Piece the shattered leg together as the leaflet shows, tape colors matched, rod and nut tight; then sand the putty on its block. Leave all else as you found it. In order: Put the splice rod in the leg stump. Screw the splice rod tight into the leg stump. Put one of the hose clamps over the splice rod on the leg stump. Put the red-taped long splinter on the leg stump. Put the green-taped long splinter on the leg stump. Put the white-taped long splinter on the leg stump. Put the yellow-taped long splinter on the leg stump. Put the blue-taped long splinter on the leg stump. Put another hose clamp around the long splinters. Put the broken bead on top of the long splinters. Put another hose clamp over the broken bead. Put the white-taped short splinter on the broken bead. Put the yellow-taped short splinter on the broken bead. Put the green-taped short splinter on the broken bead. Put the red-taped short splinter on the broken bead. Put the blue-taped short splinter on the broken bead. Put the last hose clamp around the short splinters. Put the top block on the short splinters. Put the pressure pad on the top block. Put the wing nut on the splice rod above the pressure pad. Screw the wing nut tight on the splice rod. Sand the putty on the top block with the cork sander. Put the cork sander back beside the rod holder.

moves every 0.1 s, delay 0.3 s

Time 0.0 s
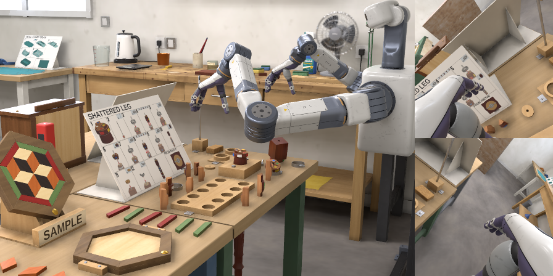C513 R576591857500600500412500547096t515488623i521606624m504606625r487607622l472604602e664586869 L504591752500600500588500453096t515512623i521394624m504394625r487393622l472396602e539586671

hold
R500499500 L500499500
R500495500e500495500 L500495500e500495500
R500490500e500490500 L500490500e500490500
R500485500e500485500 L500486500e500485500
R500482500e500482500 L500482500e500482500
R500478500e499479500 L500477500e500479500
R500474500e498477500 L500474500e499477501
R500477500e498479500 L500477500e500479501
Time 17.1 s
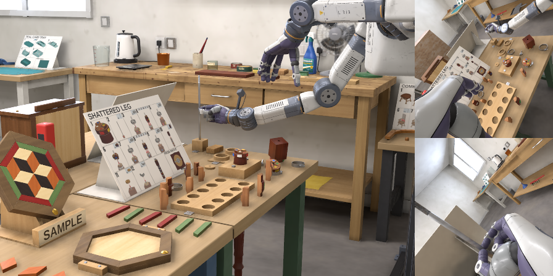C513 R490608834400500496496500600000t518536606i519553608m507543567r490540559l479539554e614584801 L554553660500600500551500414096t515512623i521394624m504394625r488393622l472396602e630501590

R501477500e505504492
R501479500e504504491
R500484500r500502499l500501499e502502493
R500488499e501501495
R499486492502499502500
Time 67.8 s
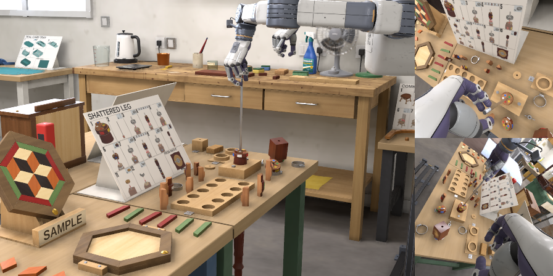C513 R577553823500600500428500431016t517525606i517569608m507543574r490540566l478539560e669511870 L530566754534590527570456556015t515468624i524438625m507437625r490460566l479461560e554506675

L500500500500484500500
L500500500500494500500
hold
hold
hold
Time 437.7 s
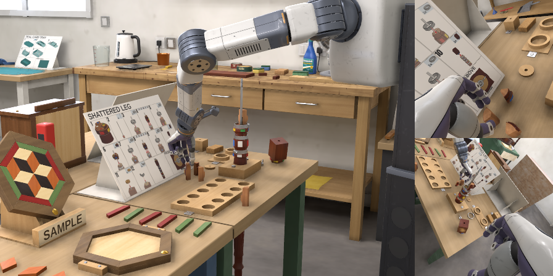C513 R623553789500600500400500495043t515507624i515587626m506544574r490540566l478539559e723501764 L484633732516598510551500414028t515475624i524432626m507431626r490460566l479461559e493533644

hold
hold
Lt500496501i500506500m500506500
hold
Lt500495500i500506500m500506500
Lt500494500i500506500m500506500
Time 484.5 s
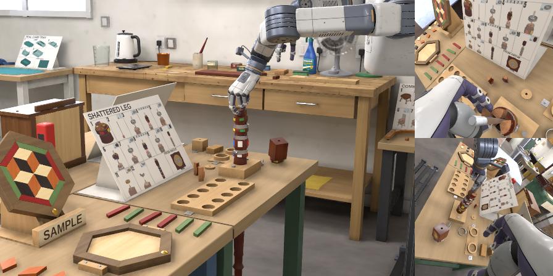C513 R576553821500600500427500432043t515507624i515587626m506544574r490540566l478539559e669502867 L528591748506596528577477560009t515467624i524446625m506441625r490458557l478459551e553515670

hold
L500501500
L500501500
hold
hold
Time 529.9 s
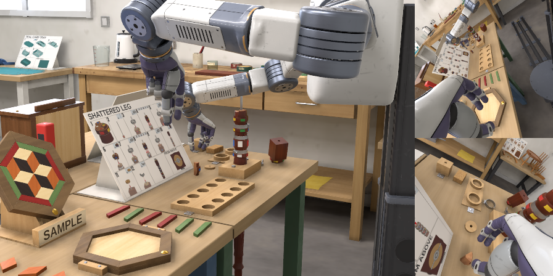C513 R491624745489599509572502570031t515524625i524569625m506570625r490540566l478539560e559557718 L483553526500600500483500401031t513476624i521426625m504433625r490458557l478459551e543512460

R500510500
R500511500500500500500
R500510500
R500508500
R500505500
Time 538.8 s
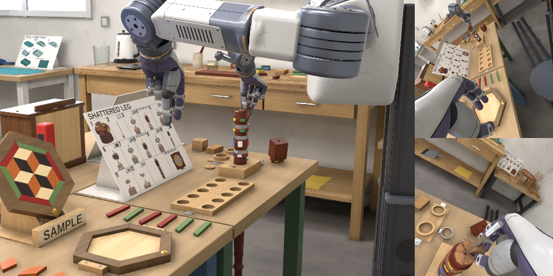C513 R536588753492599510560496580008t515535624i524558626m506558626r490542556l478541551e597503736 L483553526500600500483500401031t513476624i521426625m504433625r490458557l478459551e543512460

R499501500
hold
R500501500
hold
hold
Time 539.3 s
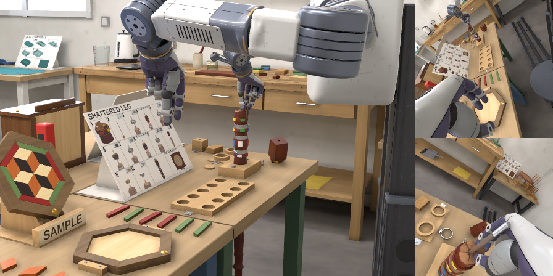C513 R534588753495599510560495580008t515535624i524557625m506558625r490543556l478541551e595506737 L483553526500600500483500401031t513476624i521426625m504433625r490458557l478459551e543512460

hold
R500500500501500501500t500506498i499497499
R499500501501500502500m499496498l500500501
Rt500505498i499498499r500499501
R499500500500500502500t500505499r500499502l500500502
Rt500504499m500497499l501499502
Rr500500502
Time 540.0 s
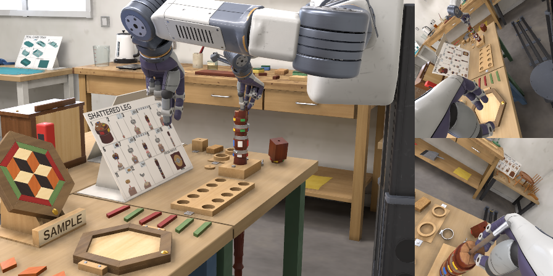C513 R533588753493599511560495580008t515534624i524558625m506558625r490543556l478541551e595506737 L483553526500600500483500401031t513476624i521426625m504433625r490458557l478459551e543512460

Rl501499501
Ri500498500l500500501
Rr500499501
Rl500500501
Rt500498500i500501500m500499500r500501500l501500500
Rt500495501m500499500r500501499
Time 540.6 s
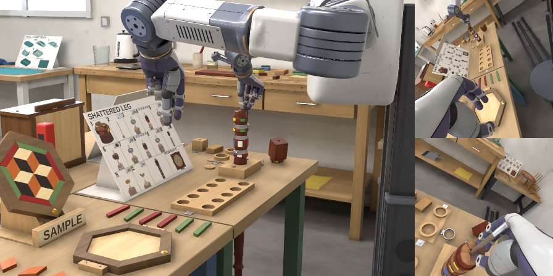C513 R533588753492599511560496580009t515534624i524558625m506558625r490542559l479540554e595506737 L483553526500600500483500401031t513476624i521426625m504433625r490458557l478459551e543512460

Rm500499500
Rt500495501i500501500m500500499
Rt499495501i500501500m500500499
Rt499495500
Rt499495500i500501500m500499500
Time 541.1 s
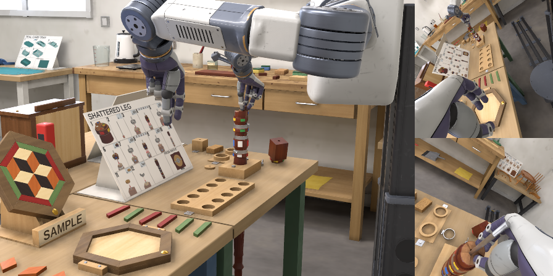C513 R533588753492599511560496580013t515530625i524559626m506558626r490542559l479540554e595506737 L483553526500600500483500401031t513476624i521426625m504433625r490458557l478459551e543512460

Rt500495500
Rt500495500i500501500
Rt499495500i500501500
Rt499495500
Rt499496500i500501500
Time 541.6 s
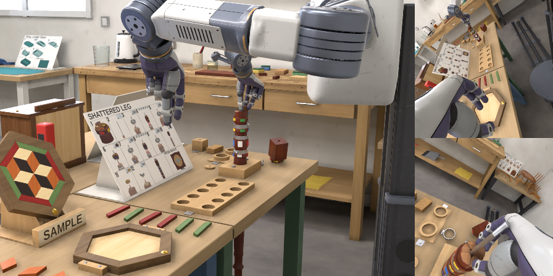C513 R533588753492599511560496580021t514523625i524561626m506559625r490542559l479540554e595506737 L483553526500600500484500401031t513476624i521426625m504433625r490458557l478459551e543512460

Rt499495500i500502500
Rt499495500
Rt498487499i500506501
Ri500506501
Ri501506501
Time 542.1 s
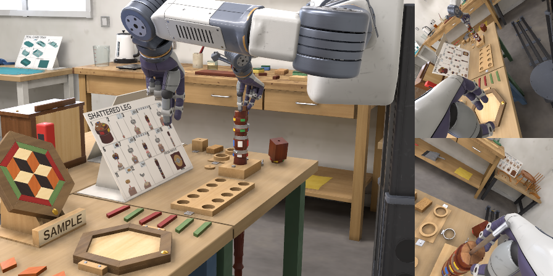C513 R533588753492599511560496580029t513516625i524562626m506559625r490542559l479540554e595506737 L483553526500600500483500401031t513476624i521426625m504433625r490458557l478459551e543512460

Ri501505500
Ri501505500
Ri501505500
Ri501506500
Ri501506500
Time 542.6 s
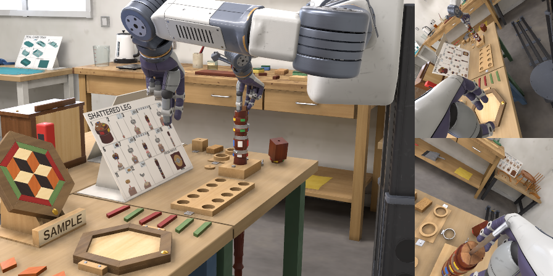C513 R533588753492599511560496580046t511504625i525570627m506558625r490542559l479540554e595506737 L483553526500600500483500401031t513476624i521426625m504433625r490458557l478459551e543512460

Ri501506500
Ri501506500
Ri501506500
R500501500i500505500
R500502500i500504499
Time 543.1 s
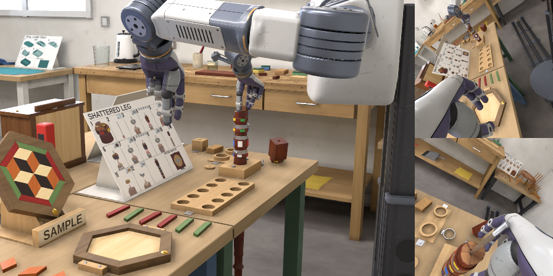C513 R533588753492599511560496580051t511503624i526579627m506558625r490542559l479540554e595506737 L483553526500600500483500401031t513476624i521426625m504433625r490458557l478459551e543512460

R500503500
R499504500
R499504500
R500504501
R500504501
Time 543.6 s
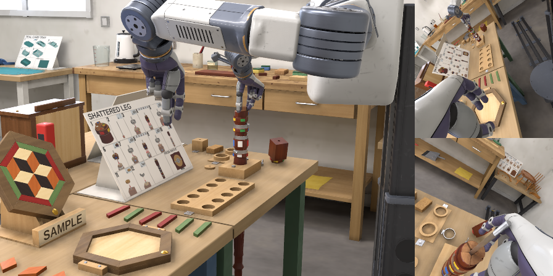C513 R533589753492599511560496580054t511503624i527586626m506558625r490542559l479540554e595506737 L483553526500600500483500401031t513476624i521426625m504433625r490458557l478459551e543512460

R500504500
R500504500
R500504500
R500504500
R500504500
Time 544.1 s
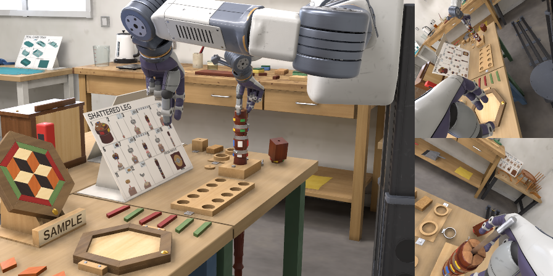C513 R533591753492599511560496580055t511503624i527587626m506558625r490542559l479540554e595507737 L483553526500600500484500401031t513476624i521426625m504433625r490458557l478459551e543512460

R500504500
R499504500
R499504500
hold
hold
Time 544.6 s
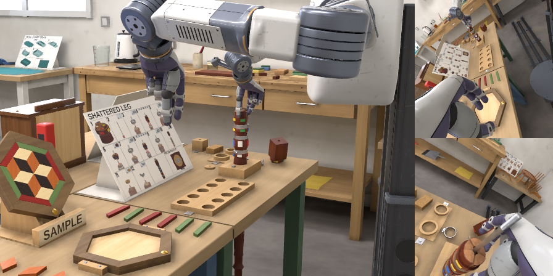C513 R533593753492599511560496580054t511503624i527587626m506558625r490542559l479540554e594508737 L483553526500600500484500401031t513476624i521426625m504433625r490458557l478459551e543512460

hold
Rm500504500
Rm501504500
hold
Ri499500500m500504499
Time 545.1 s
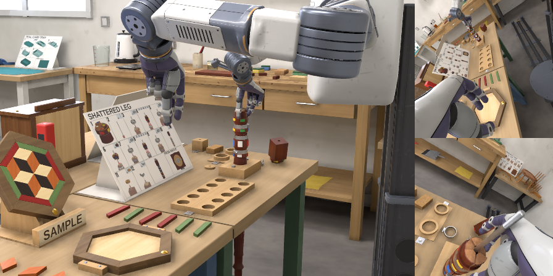C513 R533594753492599511560496580054t511503624i527587626m506558625r490542559l479540554e594509737 L483553526500600500483500401031t513476624i521426625m504433625r490458557l478459551e543512460

Ri498500500m499504500
Ri497501500
Ri497501500m499501501
Ri497501500m499500501
hold
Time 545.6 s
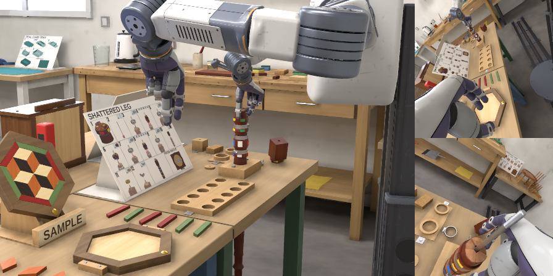C513 R533594753492599511560496580058t511503624i525587626m506564625r490542559l479540554e594509737 L483553526500600500484500401031t513476624i521426625m504433625r490458557l478459551e543512460

Ri498500500m499500500
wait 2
R501499500
R501497500
R501494500
R501492499
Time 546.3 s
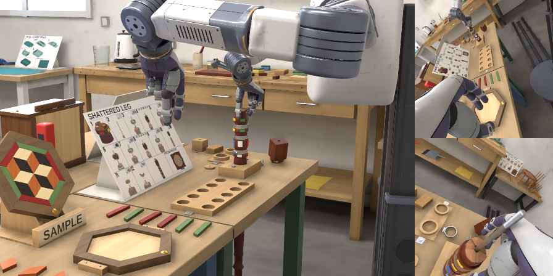C513 R533594753492599511560496580059t511503624i521588626m504565625r490542559l479540554e594509737 L483553526500600500483500401031t513476624i521426625m504433625r490458557l478459551e543512460

R501490499
R500489500
R500490501
R500493500
R500496500
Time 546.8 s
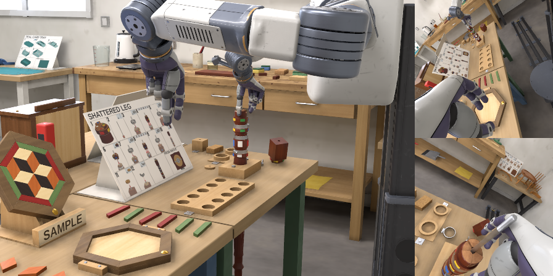C513 R534591753492599511560496580059t511503624i521588626m504565625r490542559l479540554e595506737 L483553526500600500484500401031t513476624i521426625m504433625r490458557l478459551e543512460

hold
hold
hold
R505495499500496500500
R509489498500491500500
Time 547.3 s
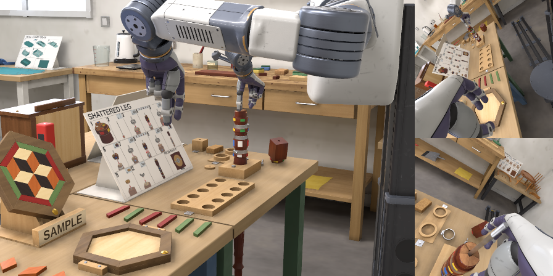C513 R534588753492599511560496580059t511503624i521588626m504565625r490542559l479540554e596505736 L483553526500600500483500401031t513476624i521426625m504433625r490458557l478459551e543512460

R513481498500485499500
R513474498499479499500
R508465499499474499500
R503459499499471499500
R500458499499470499500
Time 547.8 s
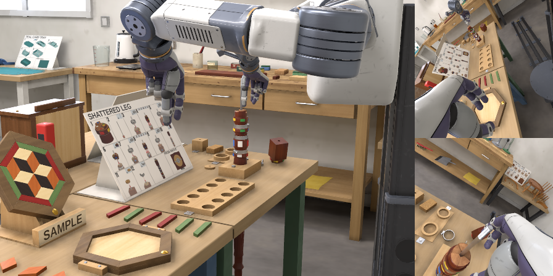C513 R537582752491599509547496588059t511503624i521588626m504565625r490542559l479540554e600497735 L483553526500600500484500401031t513476624i521426625m504433625r490458557l478459551e543512460

R498459497499469499500
R496464493500469499500
R494470487500469499500
R491477480500468498500
R488484474500469498500
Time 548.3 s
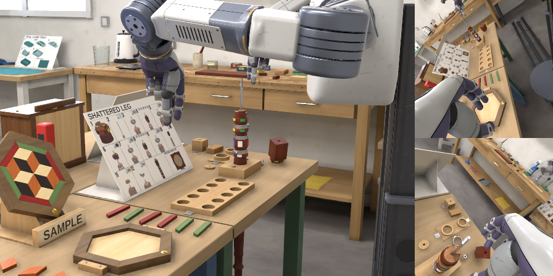C513 R538560750490599502490497599059t511503624i521588626m504565625r490542559l479540554e617471721 L483553526500600500484500401031t513476624i521426625m504433625r490458557l478459551e543512460

R485491468500469499500
R483496463500469499500
R482499461500469499500
R482501460500470499500
R482501460500470499500
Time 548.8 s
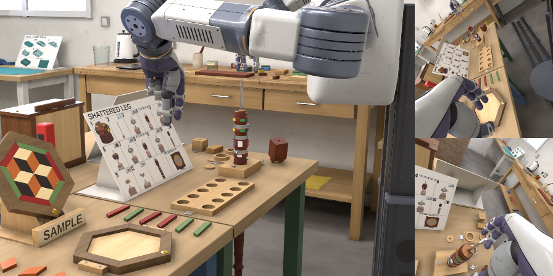C513 R532553738493600498443497582059t511503624i521588626m504565625r490542559l479540554e622465713 L483553526500600500484500401031t513476624i521426625m504433625r490458557l478459551e543512460

R482501459500469499500
R482500459501469499500
R482500459501469499500
R482500459501469500500e473491503
R481501459500469500500e476500510
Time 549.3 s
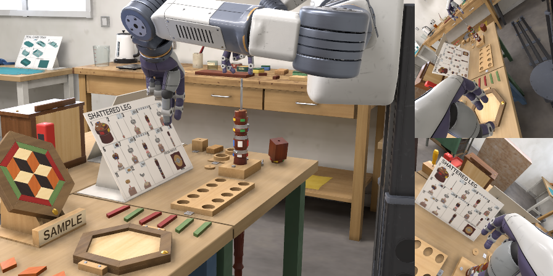C513 R523553717497600496408499539059t511503624i521588626m504565625r490542559l479540554e618461713 L483553526500600500483500401031t513476624i521426625m504433625r490458557l478459551e543512460

R481501459500469500500e482518520
R482501460501469500500
R483500461501470500500
R484500463501472500500
R485500467501475500500
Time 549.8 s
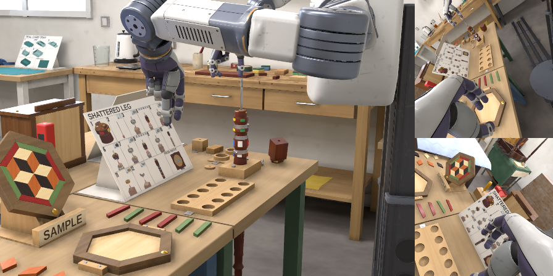C513 R514553695500600497401499485059t511503624i521588626m504565625r490542559l479540554e606460717 L483553526500600500483500401031t513476624i521426625m504433625r490458557l478459551e543513460

R487501470501478500500e473539521
R489500476500482500500e476531515
R492500481500486501500e479523509
R494500486500489501500
R496500489500492500500
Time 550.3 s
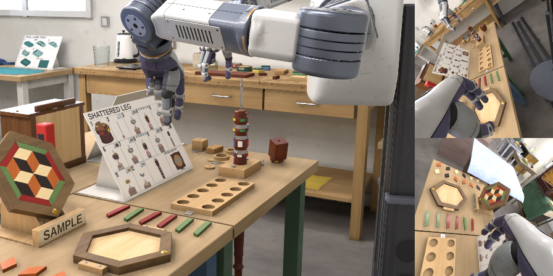C513 R506553678501600500418500443059t511503624i521588626m504565625r490542559l479540554e595481732 L483553526500600500483500401031t513476624i521426625m504433625r490458557l478459551e543513460

R497500494500496500500
hold
hold
hold
hold
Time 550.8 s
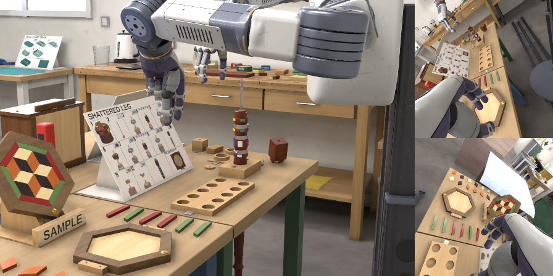C513 R503553672500600500428500431059t511503624i521588626m504565625r490542559l479540554e586486734 L483553526500600500483500401031t513476624i521426625m504433625r490458557l478459551e543512460

B498494500
B494484500
B490473500
B487463500
B483454500
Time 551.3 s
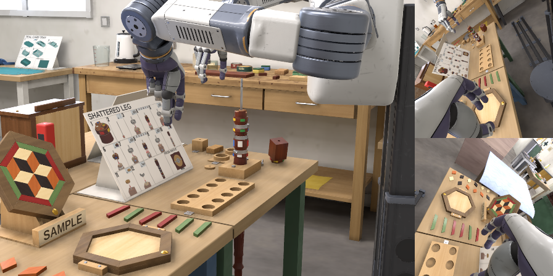C513 R504553673500600500427500431059t511503624i521588626m504565625r490542559l479540554e587486735 L483553527500600500483500401031t513476624i521426625m504433625r490458557l478459551e544512460

B480448500
B480444500
B479440500
R499500500 B478440500
B479442500
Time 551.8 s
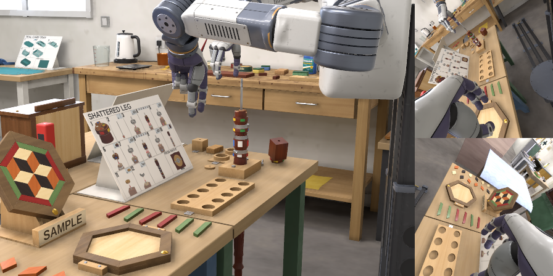C513 R516553696500600500427500431059t511503624i521588626m504565625r490542559l479540554e598486755 L496553550500600500483500401031t513476624i521426625m504433625r490458557l478459551e555513480

B480446500
B482451500
B486460500
B489469500
B492479500
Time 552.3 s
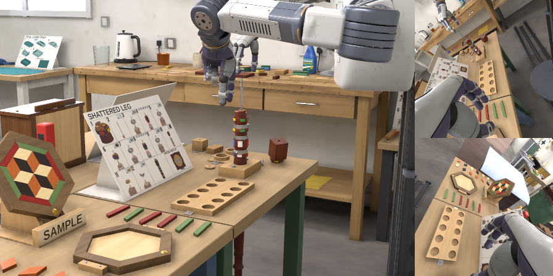C513 R532553727500600500427500431059t511503624i521588626m504565625r490542559l479540554e614486785 L512552581500600500483500401031t513476624i521426625m504433625r490458557l478459551e571512511

B496490500
hold
hold
hold
hold
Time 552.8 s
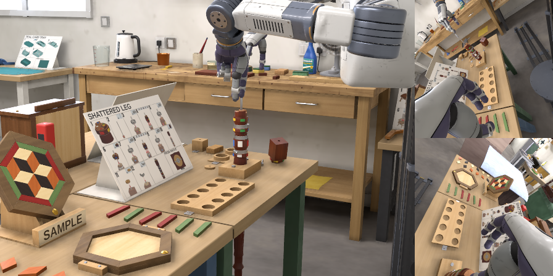C513 R539553739500600500427500431059t511503624i521588626m504565625r490542559l479540554e621486800 L518552593499600500483500401031t513476624i521426625m504433625r490458557l478459551e578512525

hold
hold
hold
hold
hold
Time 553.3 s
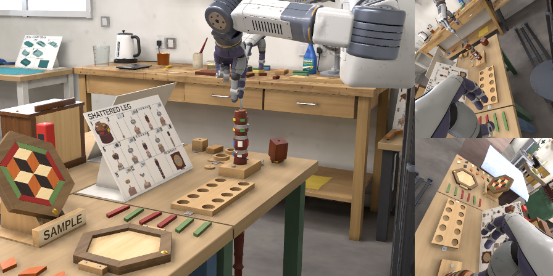C513 R538553738500600500427500431059t511503624i521588626m504565625r490542559l479540554e621486799 L518553592500600500483500401031t513476624i521426625m504433625r490458557l478459551e578513525

Ri500502500m500498499
Rt501496500i498507500m501488490r500500501
Rt502490500i496513499m501479472r500500502l500500501
Rt504490500i495513499m501483463l500500503
Rt503490498i496507499m501493467r500497504l500500503
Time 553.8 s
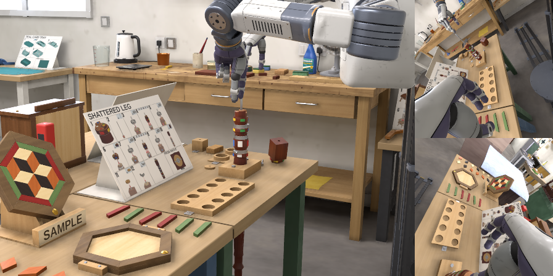C513 R538553738500600500427500431059t511503624i521589626m504563624r490542559l479540554e621486799 L518553592500600500483500401031t513476624i521426625m504433625r490458557l478459551e578512525

Ri498504499m501500479r500498504l500500503
Rm501500489
Rm500499494r499500502l500500502
Rt500499500l500499501
Rm500500499
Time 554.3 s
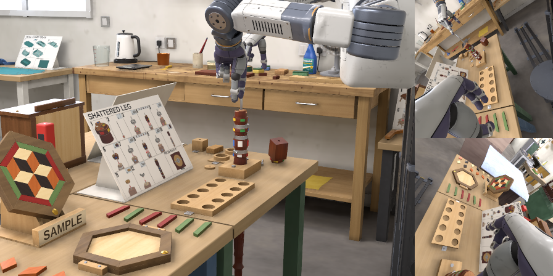C513 R538553738500600500427500431070t515489623i515604624m506544578r491540564l479540558e621486799 L518553592500600500484500401031t513476624i521426625m504433625r490458557l478459551e578512525

R500499504t500518502i500488501l500499501 L500496500
R499497511499501499500t500517502 L500489500
R497495523498503498500t500514500i500487500 L500480500
R496493536497505497500t500499500i500499500e517525505 L500474500
R496497545495506496500t500507500i500491500m500500499r500501499l501500499e515519502 L500472501
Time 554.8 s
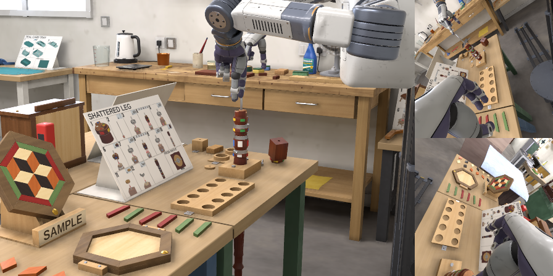C513 R538552739500600500427500431058t515497625i515596626m506544574r490540566l478539559e622486800 L518552592500600500483500401031t513476624i521426625m504433625r490458557l478459551e578512525

R495505550494507495500t500506500i500496500m500499500r500501500l501500500e512507500 L500476501
R495519546494508495500t500513499i500490500m500500498r500501499l500500499e506504500 L500482500
R496533538494508495500t500498500i500501500m500500501r500500501l500500501e500508501 L499488499
R497544529494507495500t500496500 L499493499
R498550523495507496500i500504500m500500501
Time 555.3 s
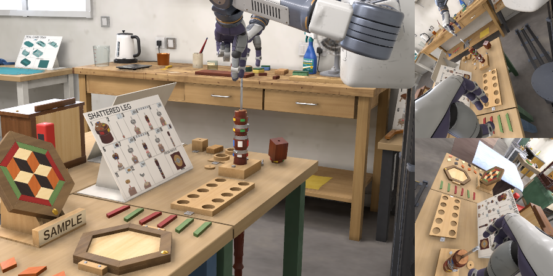C513 R536552759506599491421499439040t515510625i515585626m506543574r490540565l479539559e629495801 L518539592499600500484500401031t513476624i521426625m504433625r490458557l478459551e576512526

R498552518495507496500
R498552516495506497500
R498552516495506497500
R498552517495506497500 L500500500
R498552517495507497500
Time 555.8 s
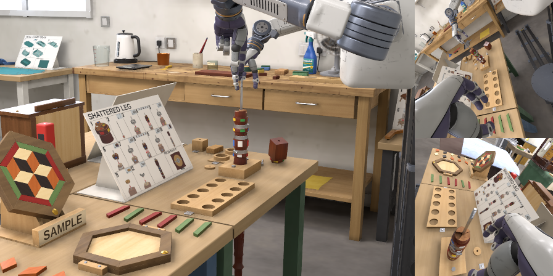C513 R535576772512597479414500450042t515507625i515586626m506543574r490540566l479539560e627505802 L518537591500600500483500401031t513476624i521426625m504433625r490458557l478459551e575512526

R499551516495507498500
R499552516495506498500
R499551516495506498500
R498548515495506498500
R498545514495506498500
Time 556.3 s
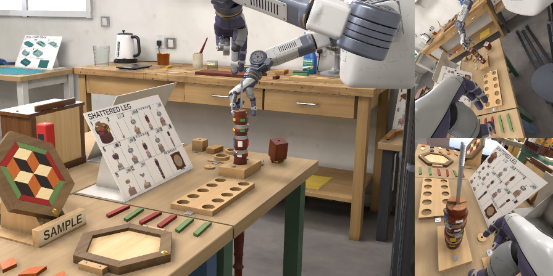C513 R534603780514594468408500460043t515507624i515586626m506543574r490540566l479539560e624526801 L518537591500600500483500401031t513476624i521426625m504433625r490458557l478459551e575512526

R498540512496505498500
R499535510497504498500
R500529507498503499500
R500523504
R500517502
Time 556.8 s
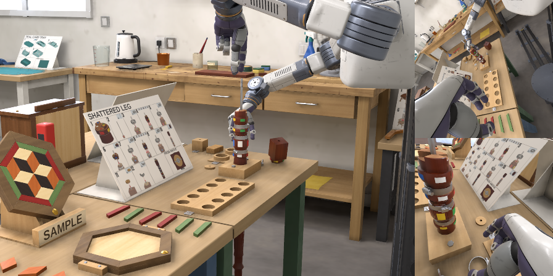C513 R534626787514590458405500469043t515507624i515586626m506543574r490540566l479539560e619547795 L518537591500600500483500401031t513476624i521426625m504433625r490458557l478459551e575512526

R500512501
R500507500
hold
hold
hold
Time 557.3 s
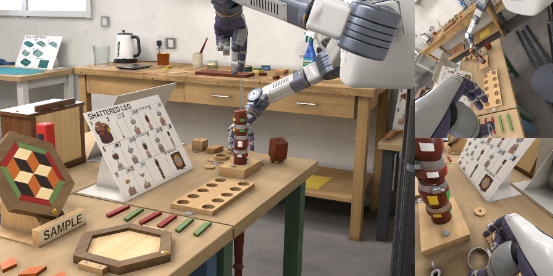C513 R533636788513589456404500471043t515507624i515586626m506543574r490540566l479539560e614555790 L518537591500600500483500401031t513476624i521426625m504433625r490458557l478459551e575512526

R500505500t500503500i500498500l500500499
R500510500t500509500i500493500m500500498r500500498l500500498
R500514500t500503500i500498500m500501500r500500499l500500499
R500513500t500499500i500501500m500500501r500500501l501500500
R500511500t500496500m500500501r500500501
R500508500
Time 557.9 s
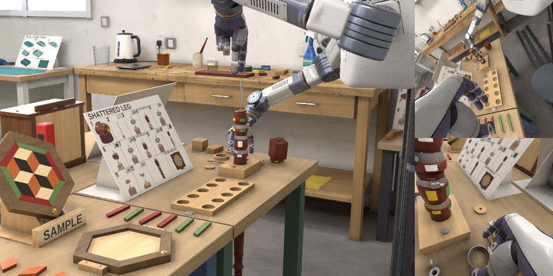C513 R533639788513589456404500471035t515512625i515582626m506544573r490540565l478539559e613557789 L518537591500600500483500401031t513476624i521426625m504433625r490458557l478459551e575512526

R501507501
R500507500
R500507500
R500505500
R500503500
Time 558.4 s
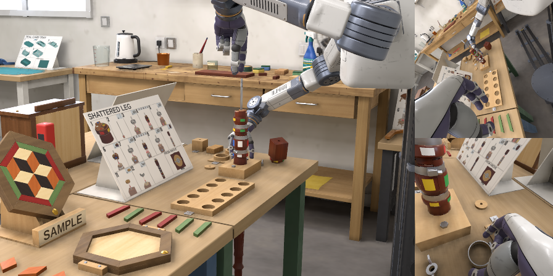C513 R534644788513589457404500471040t515509625i515584626m506544574r490540566l479539559e611560786 L518537591500600500483500401031t513476624i521426625m504433625r490458557l478459551e575512526

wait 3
Rt500505500i500496500
hold
Rt500505500i500496500
Rt500504500i500495500
Ri500495500
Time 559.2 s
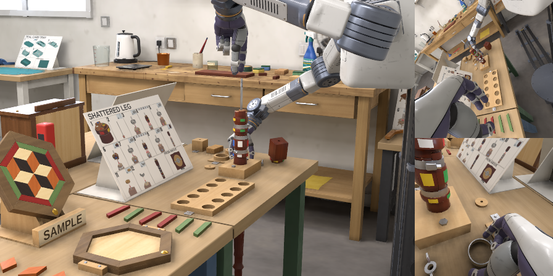C513 R534646788513589457404500471039t515510625i515583626m506544574r490540566l479539559e609561785 L518537591500600500483500401031t513476624i521426625m504433625r490458557l478459551e575512526

Rt500503500i500495500
Rt500504500i500494500
Rt500502500i500497500
Rt500507499i500492499m500500499r500500499l500500499
Rt500513498i501487497m500500497r500500497l500500497
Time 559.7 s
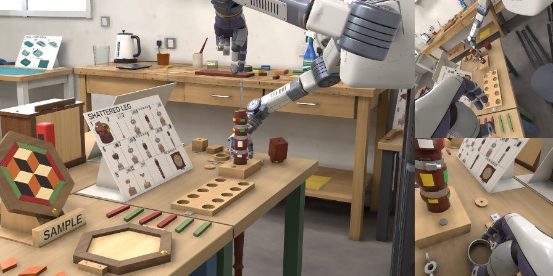C513 R534646788513589457404500471030t515515625i515576626m506544574r490540566l479539559e609561785 L518537591500600500483500401031t513476624i521426625m504433625r490458557l478459551e575512526

Rt501515498i502486497m500500497
Rt501517497i502484497m500500497r500500497l501500497
Rm500500497r500500497
Ri501485497m500500497l501501498
Rm500500497r500500497l500500498
R500499500
